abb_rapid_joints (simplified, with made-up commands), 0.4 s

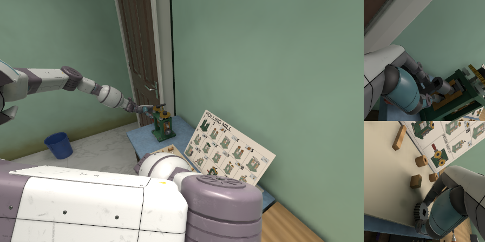R joints 100 40 -129 122 36 -102 106, 513 -274 29, -16 -53 -83, 94 -35 4, 19, tips 21 31 153, 22 86 155, 9 54 82. L joints 78 60 -110 63 31 58 127, 705 405 79, -3 -99 -16, -100 3 1, 12, tips 22 -40 153, 34 -72 155, 9 -73 154. Torso joints 534. Camera 311 -566 721, 46 70 -56, 83 -55 -1
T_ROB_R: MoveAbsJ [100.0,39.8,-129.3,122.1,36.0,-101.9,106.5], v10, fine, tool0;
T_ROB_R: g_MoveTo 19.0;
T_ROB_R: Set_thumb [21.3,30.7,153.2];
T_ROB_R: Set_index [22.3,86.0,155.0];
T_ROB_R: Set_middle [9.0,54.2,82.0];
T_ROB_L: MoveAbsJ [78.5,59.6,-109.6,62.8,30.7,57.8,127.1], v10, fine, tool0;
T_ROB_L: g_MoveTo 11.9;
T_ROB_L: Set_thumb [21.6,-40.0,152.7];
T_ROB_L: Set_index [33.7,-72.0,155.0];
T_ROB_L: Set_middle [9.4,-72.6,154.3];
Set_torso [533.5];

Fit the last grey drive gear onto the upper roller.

T_ROB_R: MoveAbsJ [103.2,41.8,-126.5,125.5,38.6,-100.7,105.1], v150, fine, tool0;
T_ROB_R: g_MoveTo 4.7;
T_ROB_R: Set_thumb [23.3,49.5,149.3];
T_ROB_R: Set_index [25.6,65.6,150.0];
T_ROB_R: Set_middle [9.0,55.1,78.7];
T_ROB_L: MoveAbsJ [78.2,59.5,-109.7,62.6,30.7,57.9,127.1], v10, fine, tool0;
T_ROB_L: g_MoveTo 0.5;
T_ROB_L: Set_thumb [25.4,-66.1,143.6];
T_ROB_L: Set_index [31.6,-57.9,149.6];
T_ROB_L: Set_middle [8.2,-60.7,148.7];
Set_torso [534.7];
